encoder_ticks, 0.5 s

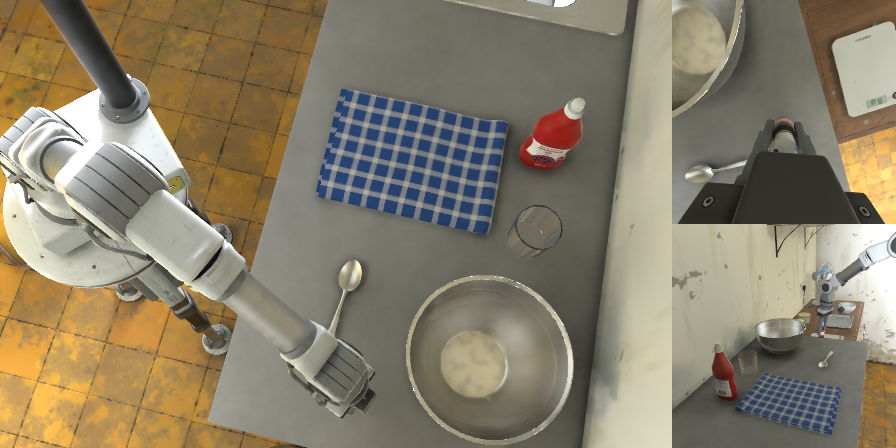R joints -21 41 1 86 -1 43 1, 572 222 76, 16 6 -99, 36 -93 0, 28. Torso joints 339. Camera 596 167 1174, -25 16 -96, 52 85 0
1807,2513,2059,3028,2038,2538,2064,28,339

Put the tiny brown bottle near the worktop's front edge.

1856,2378,2041,3279,2048,2423,2059,16,339
